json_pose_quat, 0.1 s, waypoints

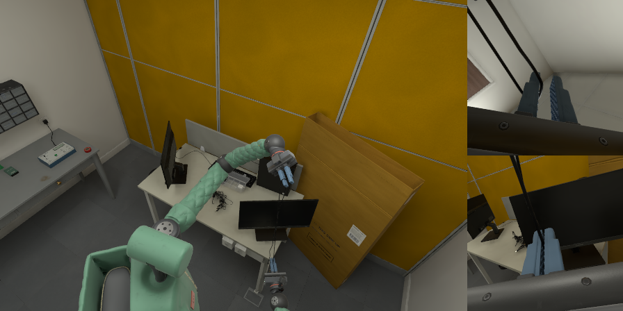R 596 109 398, 20 98 0, 98 -20 0, 2. L 584 132 1022, -11 -99 -5, 71 -11 70, 15. Camera 199 -455 1793, 20 69 -69, 97 -25 3
{"right": {"position": [0.596, 0.109, 0.398], "rotation": [0.448, -0.548, -0.446, -0.548], "gripper": 0.002}, "left": {"position": [0.584, 0.132, 1.022], "rotation": [0.621, 0.680, 0.245, -0.302], "gripper": 0.015}}

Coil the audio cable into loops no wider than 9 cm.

{"right": {"position": [0.592, 0.114, 0.379], "rotation": [0.448, -0.549, -0.446, -0.548], "gripper": 0.000}, "left": {"position": [0.585, 0.133, 1.022], "rotation": [0.609, 0.646, 0.291, -0.356], "gripper": 0.014}}
